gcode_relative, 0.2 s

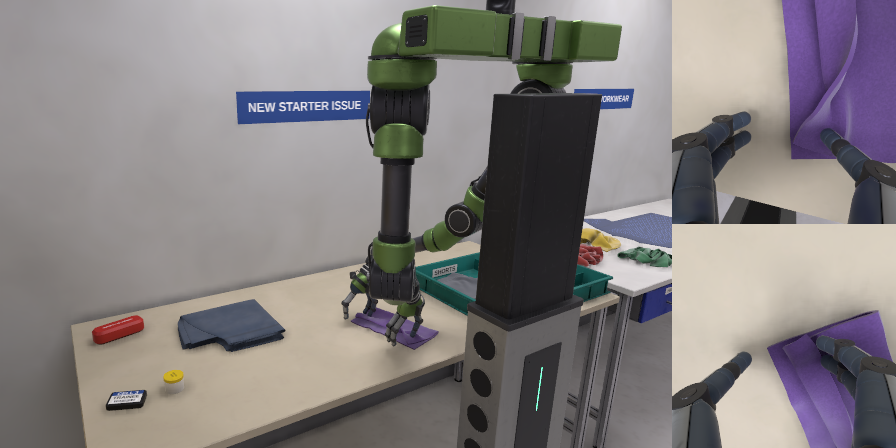R 545 19 31, 12 10 -99, 2 -99 -10, 73, tips 0 -45 146, 12 43 147, -12 48 146. L 331 -15 33, 16 11 -98, 11 -99 -10, 76, tips 0 49 145, 12 -44 147, -12 -44 147. Base. Camera -768 883 815, 83 -49 -28, -51 -86 0

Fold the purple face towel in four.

T1 G91 G1 X0.0 Y3.9 Z10.2 A-0.9 B-0.1 C0.0 S78.4
T1 M100 (thumb) 0.0 -1.4 0.0
T1 M100 (index) 0.0 1.8 0.0
T2 G91 G1 X-0.4 Y4.2 Z10.4 A-0.2 B0.1 C0.0 S76.9
T2 M100 (thumb) 0.0 0.6 0.1
T2 M100 (index) 0.0 -1.2 0.0
T2 M100 (middle) 0.0 -2.5 0.0
